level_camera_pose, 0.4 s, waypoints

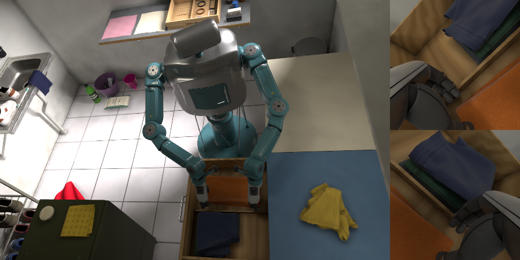R -273 1381 585, 2 97 22, -12 23 -97, 43, tips 15 18 124, 21 76 125, 4 76 125. L -49 1381 556, 3 98 21, 13 -22 97, 44, tips 15 -18 124, 21 -76 125, 4 -78 125. Base. Camera 2121, -19 79 58, 97 24 0
R432845396502597522488523403043t500500500i500500500m500500500 L488845389503598521513478597044t500500500i500500500m500500500 B500500500

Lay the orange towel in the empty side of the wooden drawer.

R432841397503597524488524404044t500500501 L488841390503597523512476596044i500501500m500501500
